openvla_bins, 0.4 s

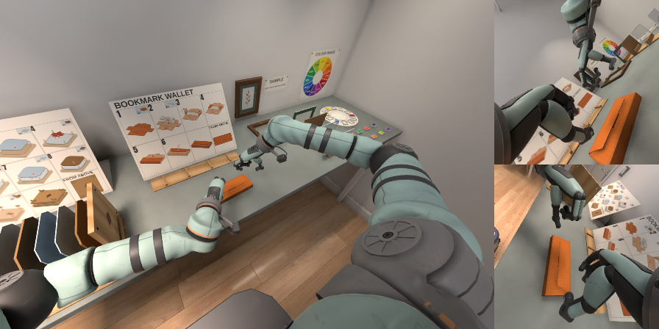R 7 23 657, 1 69 73, -100 1 1, 30, tips 13 10 91, 13 68 92, 5 37 62. L -86 77 593, -2 10 99, -8 99 -10, 2, tips 14 -14 104, 16 -27 66, 5 -30 61. Base. Camera 578, 6 -69 -72

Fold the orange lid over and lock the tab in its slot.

147 109 117 128 122 171 95 128 128 128 128 128 128 128 128 128 124 135 82 150 121 121 7 128 128 128 128 128 128 128 128 128 128 128 128
